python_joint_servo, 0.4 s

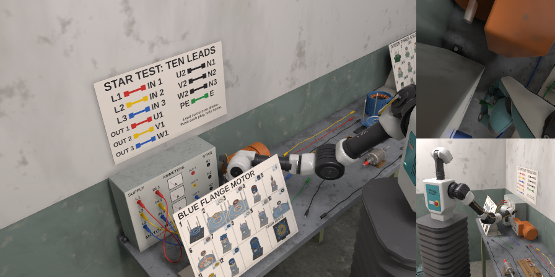R joints 32 18 58 -157 69 -40, 628 -267 36, 79 34 -51, -41 -34 -85, 0, tips 19 35 106, 20 54 108, 7 45 63, -10 43 56, -22 42 50. Torso joints 448. Base. Camera 444 787 1004, 13 -85 -52, -99 -9 -9
arm.servo_j([0.555, 0.317, 1.012, -2.734, 1.210, -0.702])
arm.gripper.move(0.000)
arm.move_thumb(0.019, 0.035, 0.106)
arm.move_index(0.020, 0.054, 0.108)
arm.move_middle(0.007, 0.045, 0.063)
arm.move_ring(-0.010, 0.043, 0.056)
arm.move_little(-0.022, 0.042, 0.050)
torso.move(0.448)
base.move(0.000, 0.000, 0.000)

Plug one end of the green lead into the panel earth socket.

arm.servo_j([0.558, 0.324, 1.017, -2.729, 1.218, -0.703])
arm.move_thumb(0.019, 0.043, 0.101)
arm.move_index(0.020, 0.045, 0.102)
arm.move_middle(0.007, 0.045, 0.062)
arm.move_little(-0.022, 0.042, 0.051)
